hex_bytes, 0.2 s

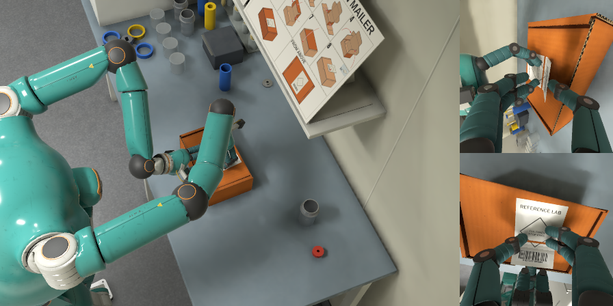R 33 1568 964, 1 100 0, 65 -1 -76, 27, tips 0 -23 143, 12 22 144, -12 22 145. L -11 1544 939, 73 53 43, -46 85 -27, 30, tips 0 27 146, 12 -20 146, -12 -20 147. Base. Camera 1662, 3 85 53, 100 -4 0

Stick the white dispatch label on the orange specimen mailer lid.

800800800800800800B188008008008008008008008008007F583C7AD800800800CB98007D4806800800800800800800800800800
